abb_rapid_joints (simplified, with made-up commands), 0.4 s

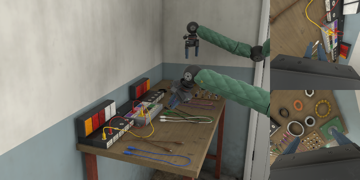R joints 50 5 -36 78 34 -116 38, 887 5 256, 0 0 -100, 0 -100 0, 110. L joints -32 41 35 118 53 -67 74, 504 693 150, 56 2 -83, 81 -21 55, 17. Torso joints 900. Camera -274 1626 604, 71 -64 -30, -67 -74 -3
T_ROB_R: MoveAbsJ [50.3,5.4,-36.3,78.2,34.1,-115.9,38.5], v10, fine, tool0;
T_ROB_R: g_MoveTo 110.0;
T_ROB_L: MoveAbsJ [-31.9,41.4,35.2,117.5,52.7,-66.9,73.5], v10, fine, tool0;
T_ROB_L: g_MoveTo 17.1;
Set_torso [899.5];

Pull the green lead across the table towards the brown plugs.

T_ROB_R: MoveAbsJ [50.3,5.3,-36.4,78.1,34.0,-115.8,38.5], v10, fine, tool0;
T_ROB_L: MoveAbsJ [-30.3,30.7,33.9,127.3,52.8,-78.5,102.8], v400, fine, tool0;
Set_torso [900.5];
